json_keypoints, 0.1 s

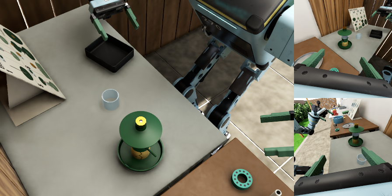R 475 -170 224, 16 91 -38, 99 -14 8, 110. L 446 384 221, 60 -71 -38, -80 -55 -24, 110. Camera 948 444 889, -42 -42 -80, -73 68 2
{"right": {"points": [455.1, -279.0, 270.3, 410.6, -160.5, 219.1, 538.8, -179.3, 229.3]}, "left": {"points": [374.6, 469.0, 266.4, 393.9, 348.5, 205.2, 498.2, 419.4, 236.7]}}

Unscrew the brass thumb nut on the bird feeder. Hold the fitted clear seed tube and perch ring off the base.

{"right": {"points": [454.9, -278.9, 294.4, 410.5, -160.5, 243.1, 538.7, -179.4, 253.3]}, "left": {"points": [374.1, 468.8, 290.9, 393.9, 348.5, 229.7, 498.0, 419.4, 262.1]}}
